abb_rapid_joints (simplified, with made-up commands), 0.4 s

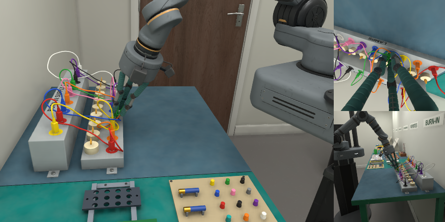R joints 21 -95 47 99 -57 27 -6, 423 379 69, 37 20 -91, -80 -43 -42, 15. Torso joints 768. Base. Camera -219 686 415, 72 -54 -44, -57 -82 6
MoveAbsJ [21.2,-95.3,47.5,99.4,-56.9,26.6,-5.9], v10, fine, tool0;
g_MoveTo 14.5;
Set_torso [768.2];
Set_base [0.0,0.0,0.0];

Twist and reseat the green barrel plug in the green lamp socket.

MoveAbsJ [21.3,-93.9,47.1,100.5,-57.3,23.6,-8.6], v20, fine, tool0;
g_MoveTo 7.2;
Set_base [0.1,-0.1,0.0];
